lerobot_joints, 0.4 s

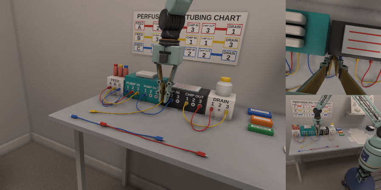R joints 42 49 99 1 32 48, 636 -534 57, 1 0 -100, -100 -1 -1, 11. Torso joints 164. Base. Camera 358 259 343, 42 -85 -32, -89 -46 6
{"j1.pos": 41.5, "j2.pos": 48.6, "j3.pos": 99.0, "j4.pos": 0.6, "j5.pos": 32.3, "j6.pos": 47.6, "grip.pos": 6, "t1.pos": 163.8, "forward.pos": 0.0, "left.pos": 0.0, "turn_left.pos": 0.0}

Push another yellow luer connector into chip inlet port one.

{"j1.pos": 41.7, "j2.pos": 48.9, "j3.pos": 98.5, "j4.pos": -1.1, "j5.pos": 32.1, "j6.pos": 48.9, "grip.pos": 0, "t1.pos": 163.7, "forward.pos": 0.0, "left.pos": 0.0, "turn_left.pos": 0.0}
